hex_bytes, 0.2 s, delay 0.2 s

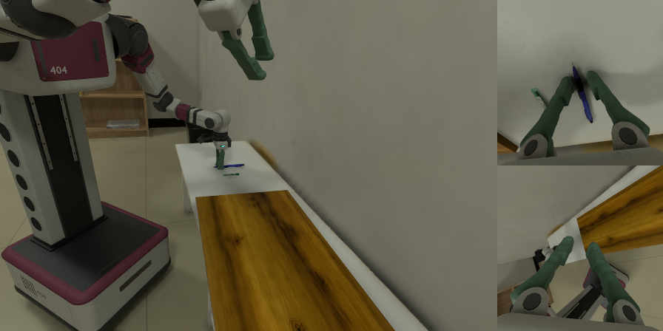R 18 23 426, 40 72 57, -29 69 -66, 24. L -93 495 1041, 0 100 0, -32 0 95, 24. Camera 510, 3 43 90, 100 -7 0

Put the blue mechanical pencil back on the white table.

7FF7FE8028007FF7FFC387FB7FE7108008007FFC1E
